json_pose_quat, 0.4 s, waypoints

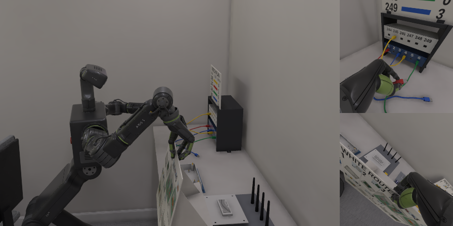R 321 -591 374, -27 1 -96, 96 0 -27, 0, tips 15 36 124, 21 49 125, 4 48 124, -12 45 120, -28 48 109. L 574 278 121, 41 -53 -74, -78 -63 1, 1, tips 14 -34 125, 16 -56 126, 6 -45 63, -10 -42 56, -22 -42 51. Base. Camera 71 -1679 905, 20 93 -32, 98 -21 -2
{"right": {"position": [0.321, -0.591, 0.374], "rotation": [0.100, -0.701, -0.700, 0.095], "gripper": 0.000, "thumb": [0.015, 0.036, 0.124], "index": [0.021, 0.049, 0.125], "middle": [0.004, 0.048, 0.124], "ring": [-0.012, 0.045, 0.120], "little": [-0.028, 0.048, 0.109]}, "left": {"position": [0.574, 0.278, 0.121], "rotation": [0.160, 0.844, -0.400, 0.320], "gripper": 0.001, "thumb": [0.014, -0.034, 0.125], "index": [0.016, -0.056, 0.126], "middle": [0.006, -0.045, 0.063], "ring": [-0.010, -0.042, 0.056], "little": [-0.022, -0.042, 0.051]}, "base": [0.000, 0.000, 0.000]}

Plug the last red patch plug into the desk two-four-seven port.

{"right": {"rotation": [0.101, -0.701, -0.700, 0.095], "thumb": [0.014, 0.063, 0.112], "index": [0.019, 0.032, 0.117], "middle": [0.005, 0.044, 0.122], "ring": [-0.011, 0.041, 0.118]}, "left": {"position": [0.642, 0.290, 0.155], "rotation": [0.089, 0.907, -0.204, 0.356], "gripper": 0.000, "thumb": [0.019, -0.067, 0.110], "index": [0.023, -0.024, 0.109], "middle": [0.006, -0.044, 0.063], "little": [-0.021, -0.041, 0.051]}}
